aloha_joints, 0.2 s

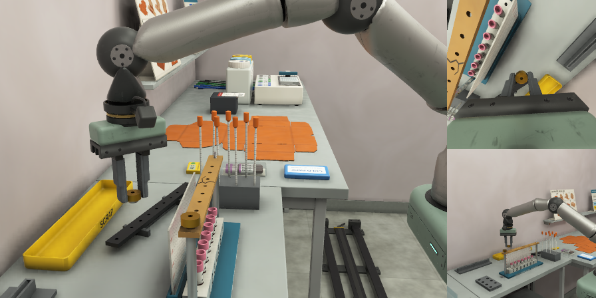R joints -24 48 -10 60 7 73 65, 666 214 151, 0 0 -100, 77 64 0, 25. Torso joints 533. Camera 451 895 442, 9 -95 -30, -100 -9 0
[-0.412, 0.846, -0.166, 1.042, 0.126, 1.265, 1.140, 0.23, 0.533]

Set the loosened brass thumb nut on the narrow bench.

[-0.458, 0.905, -0.245, 1.053, 0.203, 1.205, 1.527, 0.00, 0.533]
